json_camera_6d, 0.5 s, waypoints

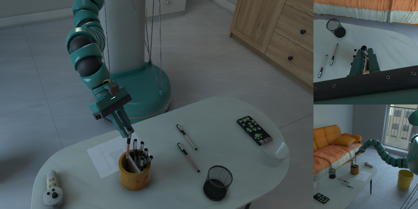R -87 79 747, 46 87 18, -64 46 -62, 13. Camera 837, 5 -73 -68
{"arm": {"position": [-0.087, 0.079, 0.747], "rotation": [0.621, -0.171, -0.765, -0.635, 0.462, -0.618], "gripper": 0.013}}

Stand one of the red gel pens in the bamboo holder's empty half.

{"arm": {"position": [-0.083, 0.108, 0.750], "rotation": [0.545, -0.128, -0.829, -0.695, 0.483, -0.532], "gripper": 0.003}}
